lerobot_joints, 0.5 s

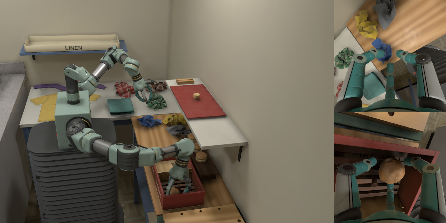R joints 109 57 -116 82 -125 120 1, 472 -479 52, -22 -18 -96, -92 36 14, 70, tips 0 -43 146, 37 21 147, -38 22 146. L joints 128 42 -98 121 -109 101 -49, 449 160 231, 37 -4 -93, -11 -99 0, 32, tips 0 24 146, 21 -12 146, -20 -12 146. Torso joints 208. Base. Camera 127 -1621 1156, 22 85 -49, 97 -22 4
{"right_j1.pos": 109.4, "right_j2.pos": 57.4, "right_j3.pos": -116.0, "right_j4.pos": 82.1, "right_j5.pos": -124.7, "right_j6.pos": 120.5, "right_j7.pos": 0.7, "right_grip.pos": 49, "right_thumb_x.pos": 0.0, "right_thumb_y.pos": -42.9, "right_thumb_z.pos": 146.4, "right_index_x.pos": 37.4, "right_index_y.pos": 21.3, "right_index_z.pos": 146.7, "right_middle_x.pos": -37.5, "right_middle_y.pos": 21.8, "right_middle_z.pos": 146.1, "left_j1.pos": 128.2, "left_j2.pos": 41.6, "left_j3.pos": -97.8, "left_j4.pos": 121.2, "left_j5.pos": -109.0, "left_j6.pos": 101.2, "left_j7.pos": -48.7, "left_grip.pos": 22, "left_thumb_x.pos": 0.0, "left_thumb_y.pos": 23.9, "left_thumb_z.pos": 146.5, "left_index_x.pos": 20.7, "left_index_y.pos": -11.6, "left_index_z.pos": 146.4, "left_middle_x.pos": -20.5, "left_middle_y.pos": -12.2, "left_middle_z.pos": 146.1, "t1.pos": 207.8, "forward.pos": 0.0, "left.pos": 0.0, "turn_left.pos": 0.0}

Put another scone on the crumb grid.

{"right_j1.pos": 115.6, "right_j2.pos": 62.7, "right_j3.pos": -109.4, "right_j4.pos": 87.6, "right_j5.pos": -121.2, "right_j6.pos": 118.5, "right_j7.pos": -1.4, "right_grip.pos": 49, "right_thumb_x.pos": 0.0, "right_thumb_y.pos": -42.5, "right_thumb_z.pos": 146.4, "right_index_x.pos": 37.1, "right_index_y.pos": 20.8, "right_index_z.pos": 146.3, "right_middle_x.pos": -37.3, "right_middle_y.pos": 21.9, "right_middle_z.pos": 146.5, "left_j1.pos": 128.1, "left_j2.pos": 41.6, "left_j3.pos": -97.9, "left_j4.pos": 121.2, "left_j5.pos": -109.1, "left_j6.pos": 101.1, "left_j7.pos": -48.7, "left_grip.pos": 22, "left_thumb_x.pos": 0.0, "left_thumb_y.pos": 23.8, "left_thumb_z.pos": 146.1, "left_index_x.pos": 20.8, "left_index_y.pos": -11.6, "left_index_z.pos": 146.3, "left_middle_x.pos": -20.8, "left_middle_y.pos": -12.3, "left_middle_z.pos": 146.2, "t1.pos": 207.8, "forward.pos": 0.1, "left.pos": 0.2, "turn_left.pos": 0.0}
